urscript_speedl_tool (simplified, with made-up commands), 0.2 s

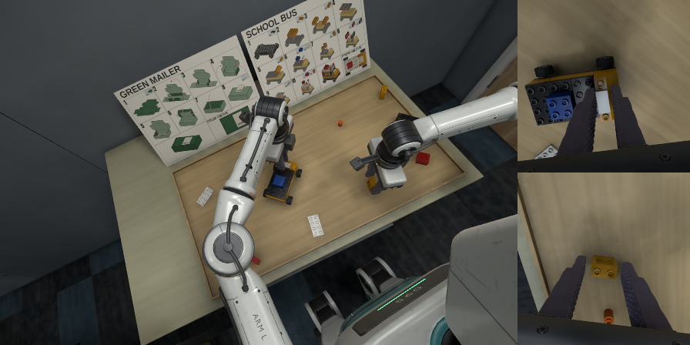R 213 771 283, 0 100 0, -13 0 99, 46. L -52 721 349, 1 100 0, 36 0 93, 20. Base. Camera 811, -16 90 40, 98 17 0

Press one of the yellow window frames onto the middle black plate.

right: speedl(in_tool([0.000, -0.001, 0.002, 0.00, 0.00, 0.00]), a=5)
right: rq_move(242)
left: speedl(in_tool([-0.002, 0.001, 0.000, 0.00, 0.00, 0.00]), a=5)
left: rq_move(206)
set_base([0.000, 0.000, 0.00])
